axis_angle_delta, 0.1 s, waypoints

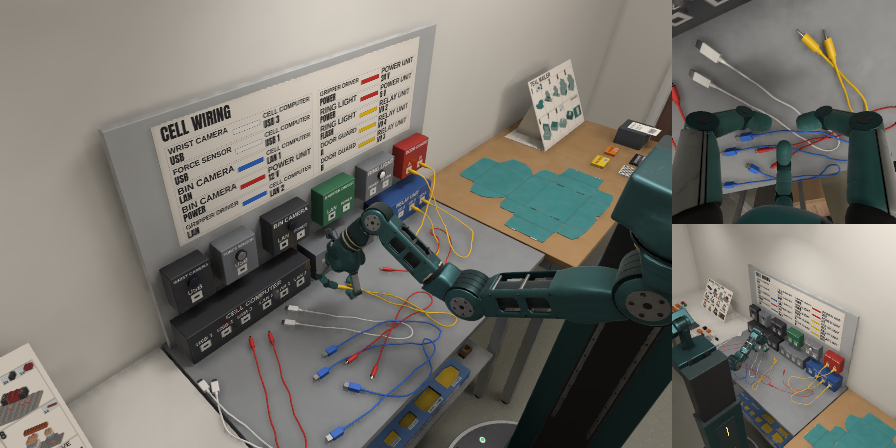R 204 -577 99, 0 0 -100, -65 76 0, 32, tips 0 -24 136, 21 12 136, -21 12 136. Base. Camera 857 -4 976, -58 -54 -61, -69 73 1

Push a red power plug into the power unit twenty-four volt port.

position: -3.7 0.4 -0.3; gripper: 2.7; thumb: 0.0 0.3 0.0; index: -0.3 -0.2 -0.1; middle: 0.3 -0.1 -0.1
base: 0.0 0.0 0.0
